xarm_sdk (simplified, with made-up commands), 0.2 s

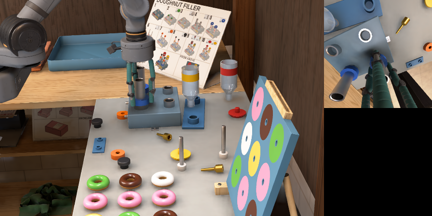R 500 110 83, 0 0 -100, 33 -94 0, 56. Camera 553 -1496 764, 1 91 -41, 100 -3 -4
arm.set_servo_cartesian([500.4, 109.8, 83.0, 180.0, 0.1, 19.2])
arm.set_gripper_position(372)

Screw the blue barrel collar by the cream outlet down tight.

arm.set_servo_cartesian([500.5, 109.8, 83.3, 180.0, 0.1, -7.3])
arm.set_gripper_position(335)
